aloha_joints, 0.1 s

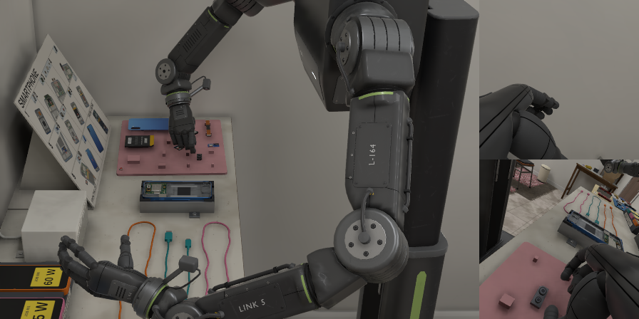R joints 41 66 -95 60 143 -63 -120, 293 -439 30, -24 5 -97, 10 100 3, 22, tips 14 15 91, 14 63 91, 5 36 62, -8 34 55, -18 33 50. L joints 6 49 -31 78 19 47 114, 510 270 249, 30 -94 17, -91 -34 -23, 81, tips 13 10 103, 18 -89 104, 3 -89 105, -11 -90 102, -24 -88 86. Torso joints 879. Base. Camera 450 1328 971, -13 -87 -48, -99 14 3
[0.098, 0.847, -0.542, 1.366, 0.332, 0.820, 1.992, 1.00, 0.013, 0.010, 0.103, 0.018, -0.089, 0.104, 0.003, -0.089, 0.105, -0.011, -0.090, 0.102, -0.024, -0.088, 0.086, 0.717, 1.160, -1.662, 1.039, 2.504, -1.104, -2.096, 0.27, 0.014, 0.015, 0.091, 0.014, 0.063, 0.091, 0.005, 0.036, 0.062, -0.008, 0.034, 0.055, -0.018, 0.033, 0.050, 0.879, 0.000, 0.000, 0.000]

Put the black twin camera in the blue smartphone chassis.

[0.098, 0.847, -0.542, 1.366, 0.332, 0.820, 1.992, 1.00, 0.013, 0.010, 0.103, 0.018, -0.089, 0.104, 0.003, -0.089, 0.105, -0.011, -0.090, 0.102, -0.024, -0.088, 0.086, 0.710, 1.165, -1.662, 1.046, 2.509, -1.095, -2.097, 0.27, 0.014, 0.016, 0.091, 0.013, 0.063, 0.091, 0.005, 0.036, 0.062, -0.008, 0.034, 0.055, -0.018, 0.033, 0.050, 0.879, 0.000, 0.000, 0.000]
